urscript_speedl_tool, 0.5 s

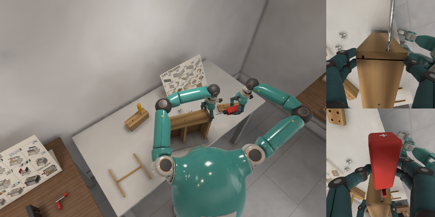R 452 1129 833, -24 97 -6, 32 2 -95, 35, tips 0 -22 142, 12 30 147, -12 29 147. L 270 1124 790, -1 100 0, 27 0 -96, 88, tips 0 53 145, 12 -51 146, -12 -52 147. Base. Camera 1403, -1 80 60, 100 2 0

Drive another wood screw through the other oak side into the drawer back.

speedl(in_tool([-0.010, -0.002, 0.001, 0.00, 0.00, 0.00]), a=5) # right
rq_move(215) # right
set_thumb([0.000, 0.000, 0.000]) # right
set_index([0.000, 0.000, 0.000]) # right
set_middle([0.000, 0.000, 0.000]) # right
speedl(in_tool([0.000, 0.000, 0.000, 0.00, 0.00, 0.00]), a=5) # left
rq_move(111) # left
set_thumb([0.000, 0.000, 0.000]) # left
set_index([0.000, 0.000, 0.000]) # left
set_middle([0.000, 0.000, 0.000]) # left
set_base([0.000, 0.000, 0.000])
